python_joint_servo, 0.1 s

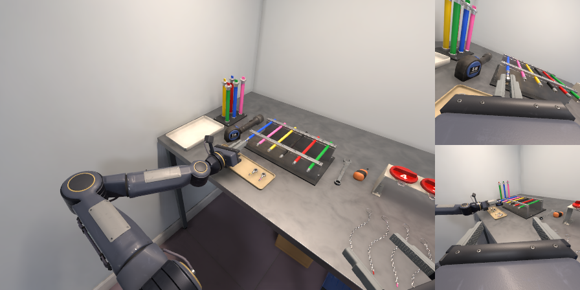R joints 5 -3 0 142 102 53 32, 375 -68 145, 58 81 -7, 81 -58 -3, 110. L joints -91 -61 -95 119 -9 -26 124, 560 373 75, 100 -6 -2, -5 -95 30, 9. Torso joints 340. Camera 37 56 546, 60 50 -62, 64 -77 0
right.servo_j([0.091, -0.052, 0.008, 2.482, 1.777, 0.931, 0.565])
right.gripper.move(0.110)
left.servo_j([-1.593, -1.065, -1.655, 2.069, -0.151, -0.460, 2.158])
left.gripper.move(0.009)
torso.move(0.340)

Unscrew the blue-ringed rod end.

right.servo_j([0.091, -0.051, 0.008, 2.483, 1.779, 0.932, 0.562])
left.servo_j([-1.584, -1.178, -1.577, 2.065, 0.027, -0.439, 2.357])
left.gripper.move(0.000)
